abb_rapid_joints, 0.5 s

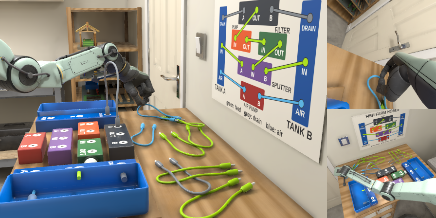R joints -41 42 59 -16 -56 -20, 715 475 39, 41 -26 -88, 58 82 3, 0, tips 22 46 129, 25 63 131, 8 54 76, -13 52 67. Torso joints 699. Base. Camera 480 -835 371, 22 94 -25, 97 -23 0
MoveAbsJ [-41.1,42.3,58.7,-15.5,-56.5,-19.9], vmax, fine, tool0;
g_MoveTo 0.0;
Set_thumb [22.3,46.1,129.1];
Set_index [25.2,63.1,131.3];
Set_middle [8.3,54.2,75.7];
Set_ring [-13.5,51.9,67.1];
Set_torso [699.2];
Set_base [0.0,0.0,0.0];

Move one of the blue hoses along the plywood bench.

MoveAbsJ [-41.3,42.1,53.3,-16.7,-50.8,-17.7], vmax, fine, tool0;
g_MoveTo 0.6;
Set_thumb [26.8,70.6,112.4];
Set_index [30.9,39.9,113.2];
Set_middle [8.3,53.4,76.4];
Set_ring [-13.4,51.9,67.1];
